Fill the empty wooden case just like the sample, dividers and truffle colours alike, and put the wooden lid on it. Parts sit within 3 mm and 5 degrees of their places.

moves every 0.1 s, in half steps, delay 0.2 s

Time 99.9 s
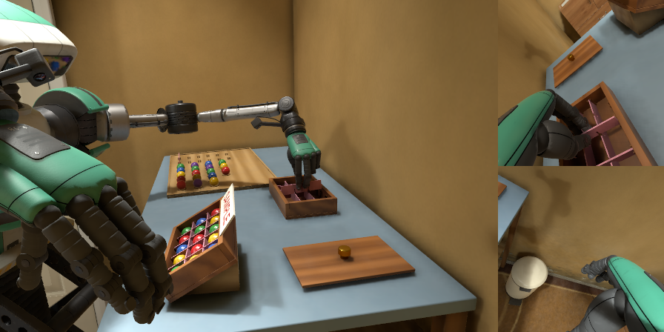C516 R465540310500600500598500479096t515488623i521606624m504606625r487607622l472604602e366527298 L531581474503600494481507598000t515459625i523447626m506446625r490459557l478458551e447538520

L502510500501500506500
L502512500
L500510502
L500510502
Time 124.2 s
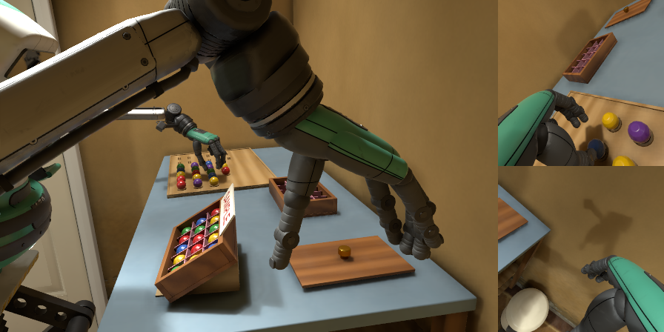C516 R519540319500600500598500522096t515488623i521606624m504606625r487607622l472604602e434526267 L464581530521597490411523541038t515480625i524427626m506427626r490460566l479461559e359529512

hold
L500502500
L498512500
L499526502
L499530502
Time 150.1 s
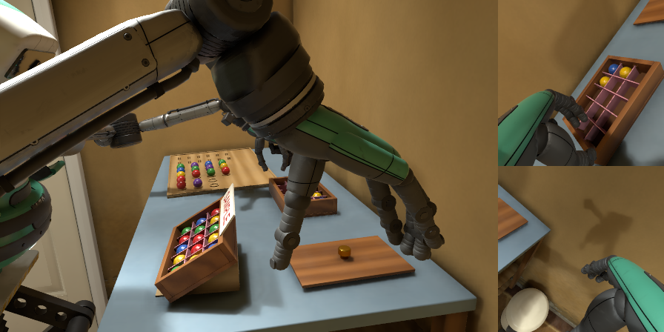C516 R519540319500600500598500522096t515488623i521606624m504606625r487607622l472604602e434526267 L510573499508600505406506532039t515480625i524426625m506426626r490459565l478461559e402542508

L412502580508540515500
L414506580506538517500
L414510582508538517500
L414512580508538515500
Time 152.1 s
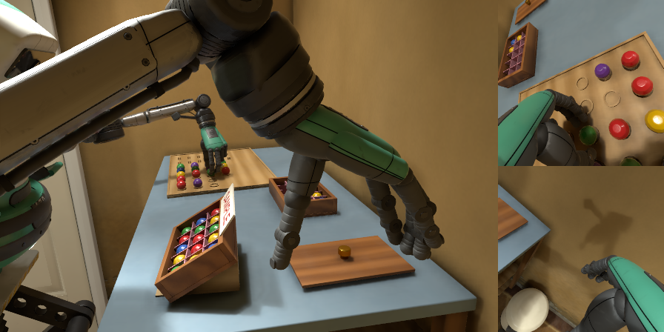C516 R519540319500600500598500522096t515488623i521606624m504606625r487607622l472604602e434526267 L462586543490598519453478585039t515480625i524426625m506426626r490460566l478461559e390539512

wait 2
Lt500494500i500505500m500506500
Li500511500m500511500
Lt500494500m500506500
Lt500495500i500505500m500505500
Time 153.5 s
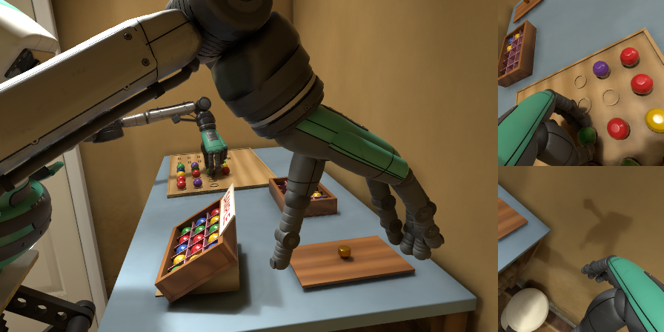C516 R519540319500600500598500522096t515488623i521606624m504606625r487607622l472604602e434526267 L462586543490598520453478585022t515474625i523437625m506436625r490460562l479461557e389538512

L517446477500486500500t500493498i500502499r499499499l500499499
L537456448500476502500
L554470424500468502500
L562480414498464500500
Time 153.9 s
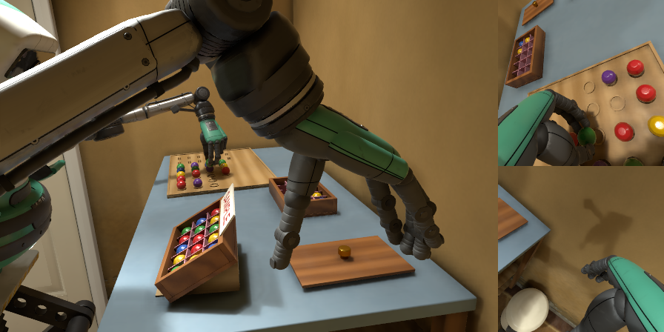C516 R519540319500600500598500522096t515488623i521606624m504606625r487607622l472604602e434526267 L464576540488597519447478582022t515473625i524437625m506436625r490459560l479460555e390537512

L565488411498464499500
L567490408498464499500
L566492406500462500500e527498494
L566494406500462500500
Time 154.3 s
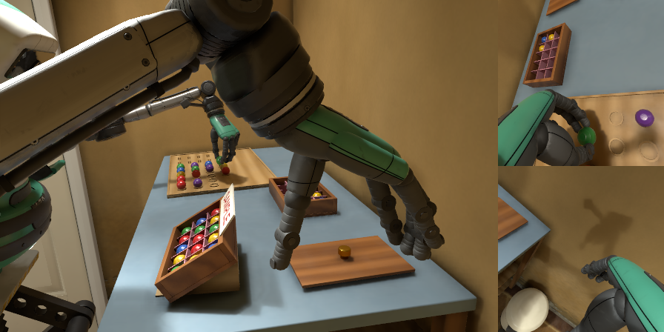C516 R519540319500600500598500522096t515488623i521606624m504606625r487607622l472604602e434526267 L477573523484597515429478567022t515473624i524437625m506436625r490459560l478459555e393538512

L565494409500462500500
L565498409498464499500t501492499i499504500r500499499l500500499
L567500408500464498500t501494499i499503500
L567502408500462498500m500503499
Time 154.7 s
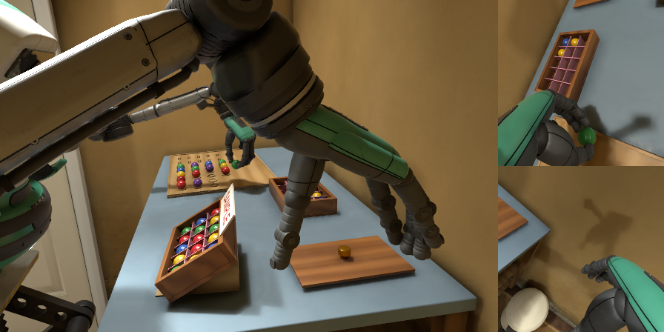C516 R519540319500600500598500522096t515488623i521606624m504606625r487607622l472604602e434526267 L491572504480597511414477546022t515473624i524437625m506436625r490459560l478459555e401538509

L567504408500462500500t501493498
L565506409500462500500t500492498i499504499m500504499e564498465
L565508409500462500500r500500499e564498458
L565510409500462498500t500492498l501500499e567498451
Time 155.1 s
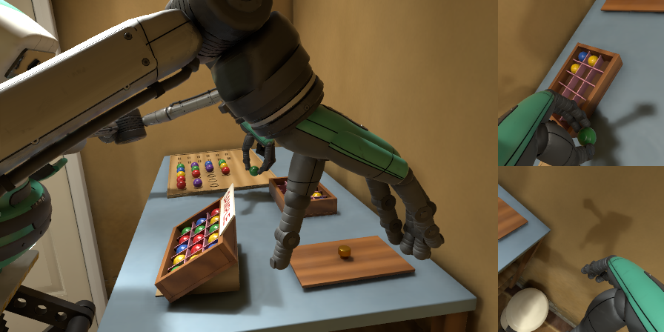C516 R519540319500600500598500522096t515488623i521606624m504606625r487607622l472604602e434526267 L504573485478597505405477522022t515473624i524437626m506436626r490458559l478459554e414539503

L562512414500464498500e566500448
L557514419500468498500r500499499e559498447
L548514433500474500500r500499499
L536512452500482500500
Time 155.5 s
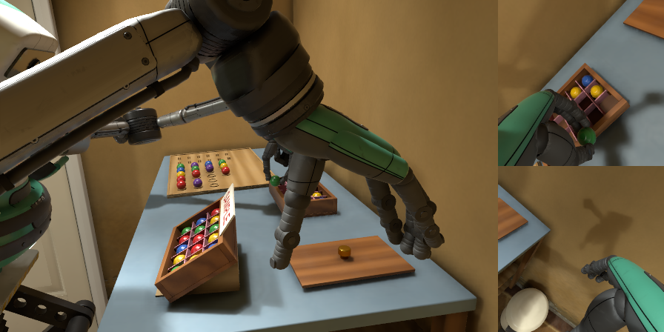C516 R519541319500600500598500522096t515488623i521606624m504606625r487607622l472604602e434526267 L517575467478597499403478497022t515473624i523437626m506436626r490458558l479459553e427539493

L520508473
L505504488
hold
hold
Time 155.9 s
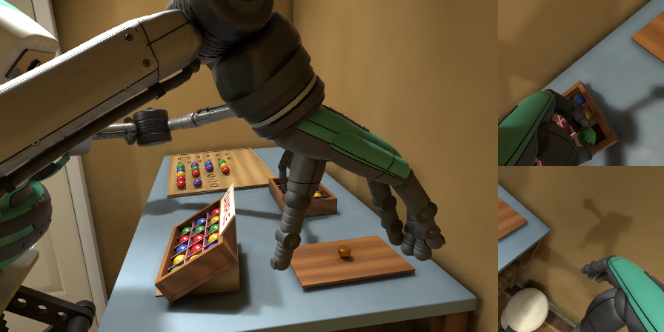C516 R519540319500600500598500522096t515488623i521606624m504606625r487607622l472604602e434526267 L524577458477597497404477487022t515473624i523437626m506436626r490458558l479459553e433538487

hold
L500510502500498500500
L502518501
L502522501
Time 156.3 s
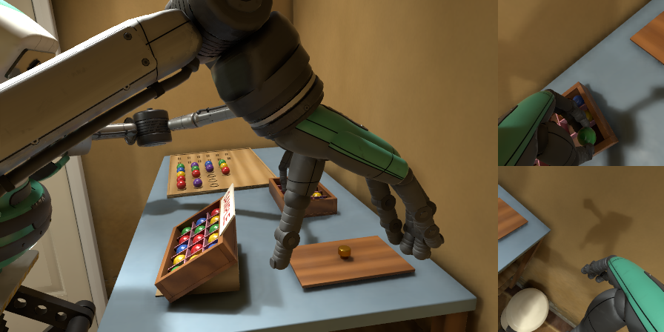C516 R519540319500600500598500522096t515488623i521606624m504606625r487607622l472604602e434526267 L524577458478597497403478487022t515473624i523437626m506436626r490458558l479459553e432539487

L500520500
L498512500
hold
hold
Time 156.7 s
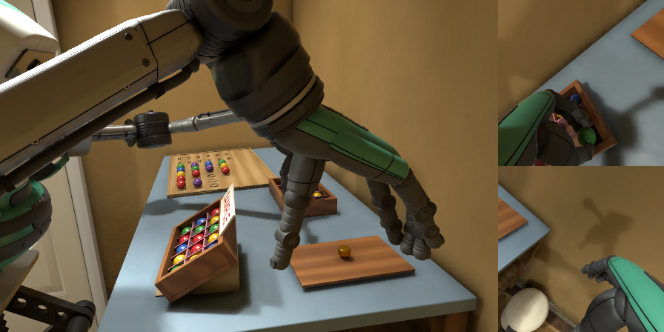C516 R519540319500600500598500522096t515488623i521606624m504606625r487607622l472604602e434526267 L524582458478597497404477486022t515473624i523437626m506436626r490458558l479459553e432541487

L500498500t501494499i500503499m500503499
Lt500498500i500501500m500501500
L500498500t500501500i500499500m500499500
Lt500501500i500498500
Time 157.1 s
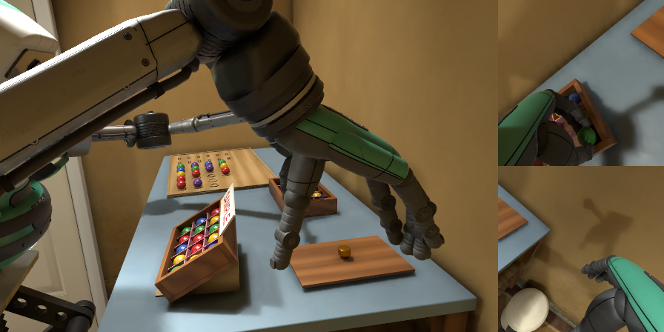C516 R519540319500600500598500522096t515488623i521606624m504606625r487607622l472604602e434526267 L524582459478597497404477486022t515473625i524437626m506436626r490458558l479459553e432541487

L500496500t500502500i500498500m500498500
L500494500t500502500i500497500m500497500
L500482500t500505500i500493500m500493500r500501501l500500501
L495470505500500498500t500505500i500492500m500492500r500500502l500501504
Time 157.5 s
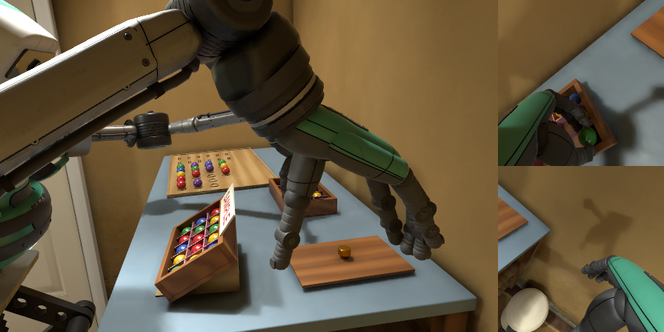C516 R519540319500600500598500522096t515488623i521606624m504606625r487607622l472604602e434526267 L524581459478597497404477486028t515476625i524433626m506433626r490458558l479459553e432540487

L482468527501500496500r500500502
L468476555502500491500t500501500m500498500r500503504l500500503
L453484579502498489500r500503504l500500502
L446488593501498487500m500500499r500502504e420500570
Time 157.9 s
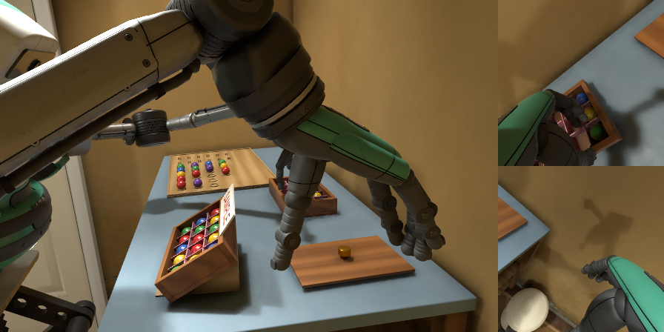C516 R519541319500600500598500522096t515488623i521606624m504606625r487607622l472604602e434526267 L521576464481598498403481486039t515480625i524426626m506426626r490459561l478460556e428539491

L443490598501498487500m500500499l500500502
L443490598503500485500
L443492598503500485500r500499501l501500501
L441494598501498487500r500499501
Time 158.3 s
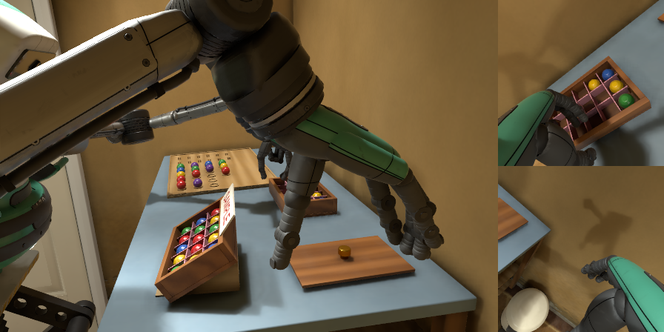C516 R519540319500600500598500522096t515488623i521606624m504606625r487607622l472604602e434526267 L510574483491600499402491484038t515480625i524426626m506426625r490461565l478460559e411540505

L443496598501498487500r500499501l501501501
L443500598503498485500
L443504598503498485500
L443504598503498487500
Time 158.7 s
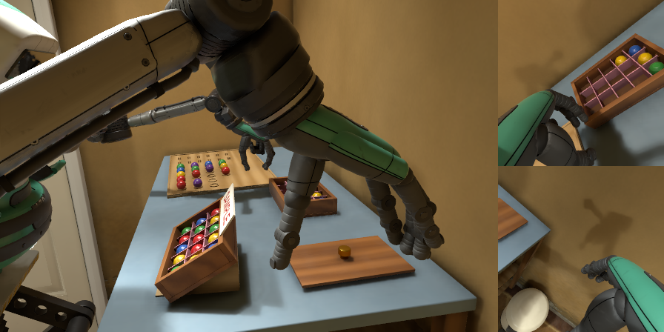C516 R519540319500600500598500522096t515488623i521606624m504606625r487607622l472604602e434526267 L499573503501600500401501483039t515480625i524426626m506426625r490460566l479461560e391539512

L443506598501500487500
L443510598501500485500
L443514598503498485500
L444516595503498485500
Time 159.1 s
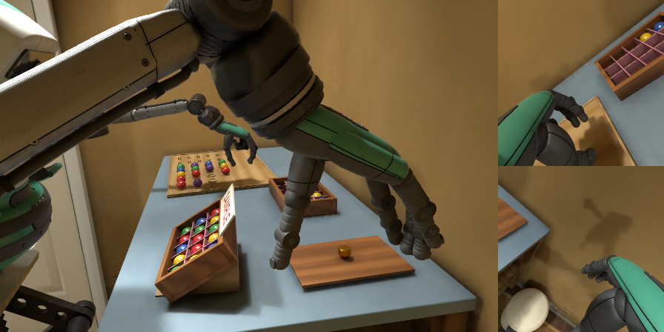C516 R519540319500600500598500522096t515488623i521606624m504606625r487607622l472604602e434526267 L486575525512599502402512483039t515480625i524426626m506426625r490460566l479461560e374535514

L447518589503498487500
L453520581502498489500
L465520560500498492500
L477516540501500494500
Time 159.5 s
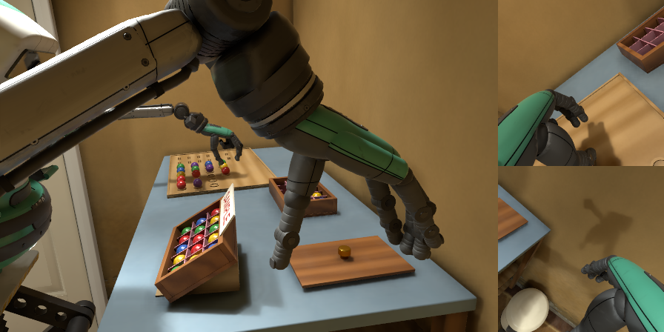C516 R519540319500600500598500522096t515488623i521606624m504606625r487607622l472604602e434526267 L477578540520598504404520482039t515480625i524426626m506426625r490460566l479461560e363530513

L488510519
hold
hold
hold
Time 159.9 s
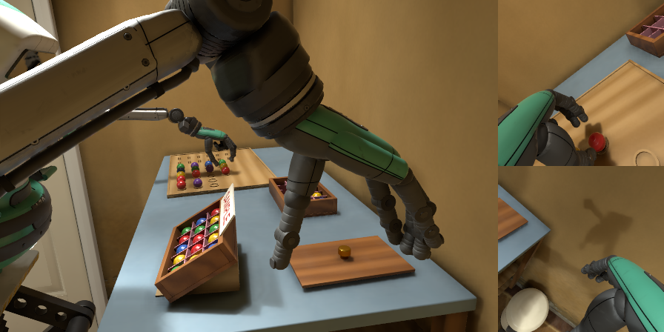C516 R519540319500600500598500522096t515488623i521606624m504606625r487607622l472604602e434526267 L474580546523597504404523482039t515480625i524426626m506426625r490460566l479461560e361529512

hold
hold
L501498498
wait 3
L498516500
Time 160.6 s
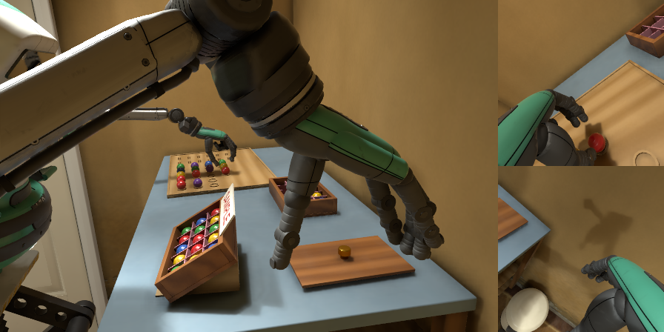C516 R519540319500600500598500522096t515488623i521606624m504606625r487607622l472604602e434526267 L474580546523597504404523482039t515480625i524426626m506426625r490460566l479461560e361529512

L498532499
L500538498
L500532498
L500520500
